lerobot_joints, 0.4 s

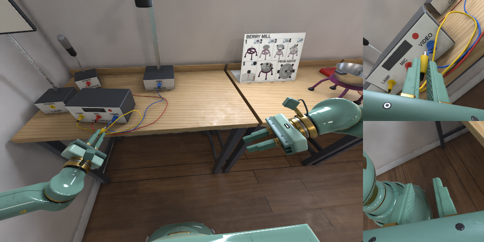R joints 88 92 -93 127 -62 60 -80, 346 -244 136, 5 81 -59, 98 -17 -14, 29. L joints 58 74 -99 130 -29 -75 -102, 475 294 77, 99 -8 -11, -14 -50 -86, 11. Torso joints 304. Base. Head -5 48. Camera 157 -7 478, 67 -6 -74, -9 -100 0
{"right_j1.pos": 87.7, "right_j2.pos": 92.0, "right_j3.pos": -93.1, "right_j4.pos": 127.3, "right_j5.pos": -61.8, "right_j6.pos": 60.2, "right_j7.pos": -80.4, "right_grip.pos": 26, "left_j1.pos": 58.0, "left_j2.pos": 74.0, "left_j3.pos": -99.1, "left_j4.pos": 130.5, "left_j5.pos": -28.9, "left_j6.pos": -74.7, "left_j7.pos": -102.3, "left_grip.pos": 10, "t1.pos": 304.4, "forward.pos": 0.0, "left.pos": 0.0, "turn_left.pos": 0.0, "pan.pos": -5.2, "tilt.pos": 48.0}

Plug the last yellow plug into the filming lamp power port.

{"right_j1.pos": 86.9, "right_j2.pos": 95.5, "right_j3.pos": -93.3, "right_j4.pos": 129.6, "right_j5.pos": -61.5, "right_j6.pos": 59.5, "right_j7.pos": -81.4, "right_grip.pos": 26, "left_j1.pos": 56.3, "left_j2.pos": 83.4, "left_j3.pos": -95.4, "left_j4.pos": 126.6, "left_j5.pos": -24.9, "left_j6.pos": -70.2, "left_j7.pos": -91.6, "left_grip.pos": 0, "t1.pos": 304.4, "forward.pos": -0.1, "left.pos": 0.0, "turn_left.pos": 0.0, "pan.pos": -5.2, "tilt.pos": 48.0}
